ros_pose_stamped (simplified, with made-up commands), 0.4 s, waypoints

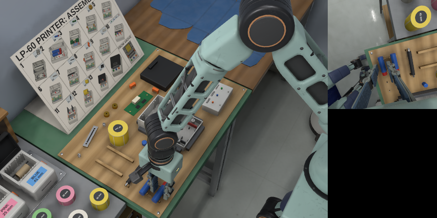R 410 180 33, 0 1 -100, 100 -1 0, 30. Base. Camera 120 628 1093, 32 -52 -79, -85 -53 0
pose: {position: {x: 0.4105, y: 0.1804, z: 0.0328}, orientation: {x: -0.710, y: -0.705, z: -0.004, w: 0.003}}
gripper: {position: 0.0300}
base: {forward: 0.0000, left: 0.0000, turn_left: 0.000}

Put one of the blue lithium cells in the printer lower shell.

pose: {position: {x: 0.4105, y: 0.1804, z: 0.0309}, orientation: {x: -0.710, y: -0.704, z: -0.005, w: 0.002}}
